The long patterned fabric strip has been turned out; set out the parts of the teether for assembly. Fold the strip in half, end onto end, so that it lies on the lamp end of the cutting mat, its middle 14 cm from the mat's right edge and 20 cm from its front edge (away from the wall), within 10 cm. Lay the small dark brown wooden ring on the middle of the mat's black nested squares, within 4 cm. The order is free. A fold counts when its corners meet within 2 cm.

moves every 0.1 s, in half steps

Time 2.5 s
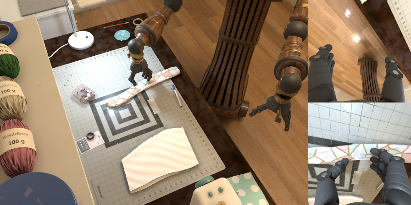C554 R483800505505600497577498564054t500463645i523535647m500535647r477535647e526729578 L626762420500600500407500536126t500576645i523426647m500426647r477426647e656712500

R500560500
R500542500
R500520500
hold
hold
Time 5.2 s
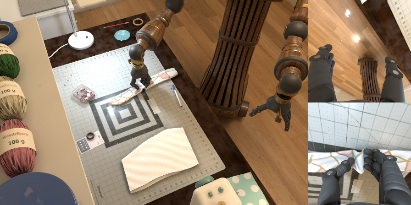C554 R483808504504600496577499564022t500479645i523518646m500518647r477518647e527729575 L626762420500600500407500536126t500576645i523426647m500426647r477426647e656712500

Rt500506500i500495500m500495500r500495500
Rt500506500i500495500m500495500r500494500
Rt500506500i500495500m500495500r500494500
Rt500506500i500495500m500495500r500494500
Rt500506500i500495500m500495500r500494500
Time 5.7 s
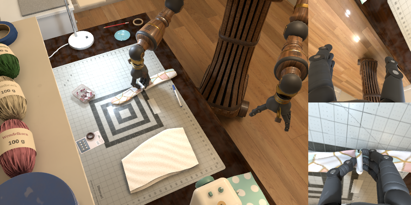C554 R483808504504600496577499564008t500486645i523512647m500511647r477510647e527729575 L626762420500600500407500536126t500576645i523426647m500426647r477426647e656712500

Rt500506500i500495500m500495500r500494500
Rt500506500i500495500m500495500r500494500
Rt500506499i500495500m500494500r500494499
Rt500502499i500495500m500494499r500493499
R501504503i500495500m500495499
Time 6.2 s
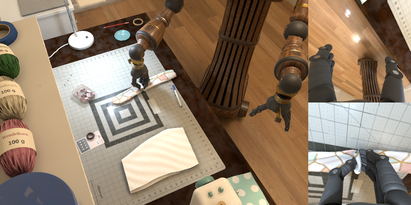C554 R483808504504600496577499564002t500488646i523505647m500508648r477503647e527729575 L626762420500600500407500536126t500576645i523426647m500426647r477426647e656712500

Ri500494500m500498499
Rt500506498i500499499m500496498r500499499
Rt500512495i500497498m500493497r500497498
Rt500518492i500495496m500490496r500494497
Rt500519491i500494496m500488495r500493496
Rr500494497
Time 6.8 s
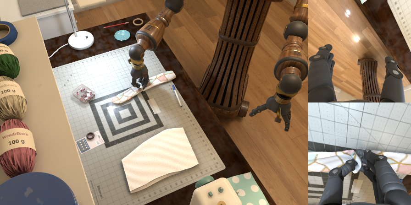C554 R483808504504600496577499564001t500490645i523500644m500509648r477498645e527729575 L626762420500600500407500536126t500576645i523426647m500426647r477426647e656712500

Ri500497499
Rr500498499
hold
hold
R503478499500498500500
R505454498501494498500
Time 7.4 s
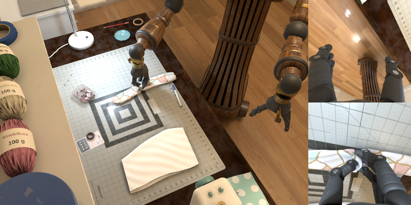C554 R483804504504600496576499565001t500492645i523498643m500510648r477495643e527729576 L626763420500600500407500536126t500576645i523426647m500426647r477426647e656712500

R505438489500482500500
R506434483500470500500
R506436478498464499500
R504440478498462499500
R504442478497464501500
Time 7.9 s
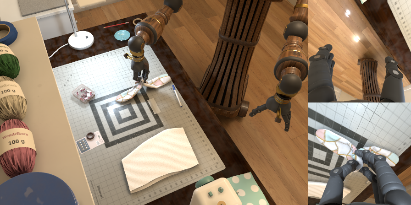C554 R485787499505600497554500584001t500493644i523497643m500511648r477495643e526728575 L626762420500600500407500536126t500576645i523426647m500426647r477426647e656712500

R505444480497464501500
R505444480497464501500
R506444478497464501500
R506448478496464500500
R503452479493464501500
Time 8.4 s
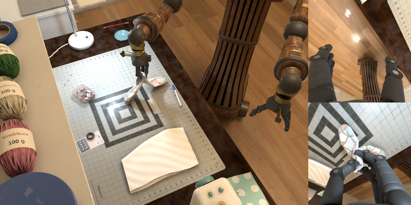C554 R486773493506600495522504598001t500493644i523497643m500512649r477495643e525725570 L626762420500600500407500536126t500576645i523426647m500426647r477426647e656712500

R502456481489466504500
R504458482487468505500
R504458482485468504500
R504460482484468501500
R504460482486468502500
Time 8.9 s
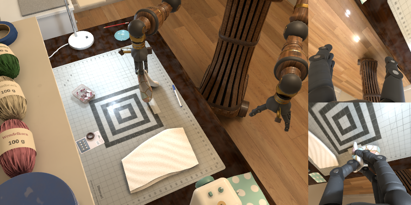C554 R487761488506598484490517598001t500494644i523497643m500512649r477495643e524724571 L626762420500600500407500536126t500576645i523426647m500426647r477426647e656712500

R503462484485468504500
R502468486488472503500
R502476490490480502500
hold
R500496500
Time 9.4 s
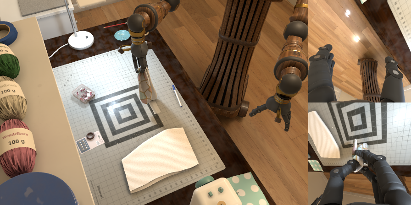C554 R487755485507597476472525593001t500494644i523497643m500512649r477495643e522723571 L626762420500600500407500536126t500576645i523426647m500426647r477426647e656712500

hold
hold
hold
hold
R502500501500498500500
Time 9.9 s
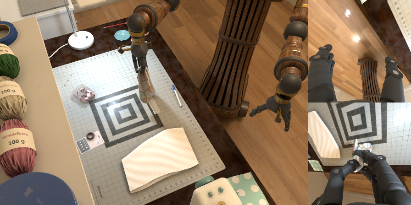C554 R487755484507597476472525593001t500494644i523497643m500512649r477495643e522723571 L626762420500600500407500536126t500576645i523426647m500426647r477426647e656712500

hold
hold
hold
hold
hold
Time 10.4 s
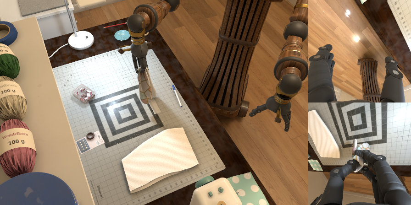C554 R487755484507597476472525593001t500494644i523497643m500512649r477495643e522723571 L626762420500600500407500536126t500576645i523426647m500426647r477426647e656712500

hold
hold
hold
hold
hold
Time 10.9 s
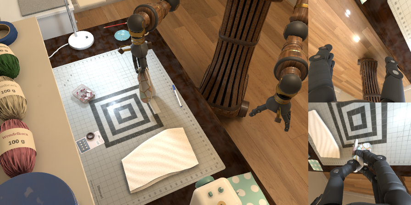C554 R488755484507597476472525593001t500494644i523497643m500512649r477495643e522723571 L626762420500600500407500536126t500576645i523426647m500426647r477426647e656712500

hold
hold
hold
hold
hold
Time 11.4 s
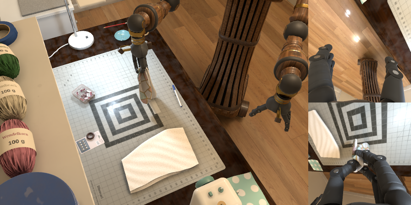C554 R488755484507597476472525593001t500494644i523497643m500512649r477495643e522723571 L626762420500600500407500536126t500576645i523426647m500426647r477426647e656712500

hold
hold
hold
hold
hold
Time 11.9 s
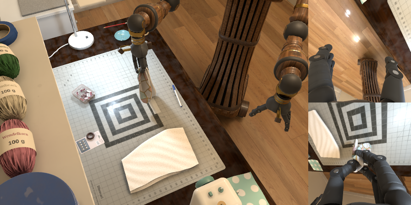C554 R488755484507597476472525593001t500494644i523497643m500512649r477495643e522723571 L626762420500600500407500536126t500576645i523426647m500426647r477426647e656712500

hold
hold
R491506529498500499500
R482514558495500497500
R476520575493500497500
R474522580
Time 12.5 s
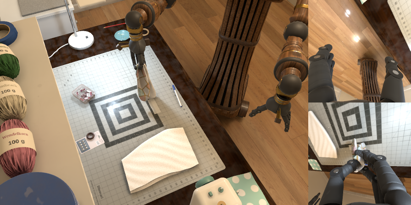C554 R484758495508596474472528592001t500494644i523497643m500512649r477495643e517725584 L625763420500600500407500536126t500576645i523426647m500426647r477426647e656712500

R474526580 L499498502
R478530576502498501500
R480536572506498501500
R478538571510500502500
R477542573512500503500
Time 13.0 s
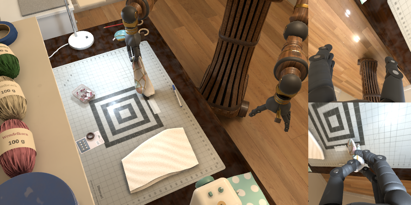C554 R478767516507597477471524593001t500494644i523497643m500512649r477495643e510724606 L625763420500600500407500536126t500576645i523426647m500426647r477426647e656712500

R478548571510500502500
R479554568512500503500
R480556566512500503500
R480558566512500503500
R479558565511500505500 L502500501
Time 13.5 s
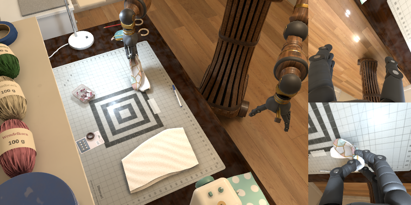C554 R472782535505599488471513595000t500494644i523497643m500512649r477495643e509722618 L625763420500600500407500536126t500576645i523426647m500426647r477426647e656712500

R480558566511500505500
R480556566512500503500
R479558563512500503500
R480558561509500504500
R485550557507500503500
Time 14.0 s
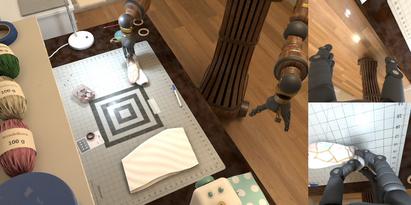C554 R466798553501600498470503595000t500494644i523497643m500512649r477495643e510722625 L626763420500600500407500536126t500576645i523426647m500426647r477426647e656712500

R486540549505500503500
R492522527
R498506508
hold
hold
